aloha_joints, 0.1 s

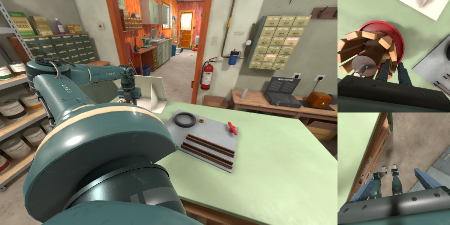R joints 131 42 -125 120 -66 72 -115, 379 -171 1079, 0 0 -100, 0 -100 0, 110. L joints 67 118 -85 82 -77 77 22, 157 702 998, -1 -1 -100, 85 -53 0, 22. Torso joints 444. Base. Head 63 35. Camera 70 78 1389, 37 72 -58, 89 -46 0
[1.172, 2.052, -1.478, 1.430, -1.346, 1.350, 0.377, 0.20, 2.291, 0.732, -2.181, 2.089, -1.147, 1.262, -2.014, 1.00, 0.444, 0.000, 0.000, 0.000, 1.095, 0.618]

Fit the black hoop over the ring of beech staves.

[1.165, 2.062, -1.446, 1.438, -1.351, 1.368, 0.383, 0.20, 2.291, 0.732, -2.181, 2.090, -1.147, 1.262, -2.014, 1.00, 0.444, 0.000, 0.000, 0.000, 1.094, 0.618]
